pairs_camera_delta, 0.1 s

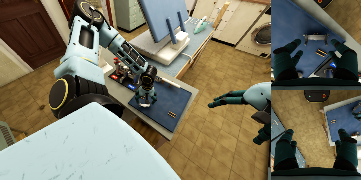R 301 82 314, 0 60 80, -59 -65 48, 112, tips 19 -66 131, 19 66 131, -19 66 131, -19 -66 131. L 63 61 659, 1 59 80, -100 -6 5, 76, tips 19 46 131, 19 -46 131, -19 -46 131, -19 46 131. Base. Head 54 53. Camera 634, 0 -59 -80

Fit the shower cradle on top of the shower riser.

R: position x=+0 y=+0 z=+0 | L: position x=+0 y=+6 z=+9 grip=+1 thumb thumb_x=+0 thumb_y=+0 thumb_z=+0 index index_x=+0 index_y=+0 index_z=+0 middle middle_x=+0 middle_y=+0 middle_z=+0 ring ring_x=+0 ring_y=+1 ring_z=+0 | base forward=+0 left=+0 turn_left=+0.0
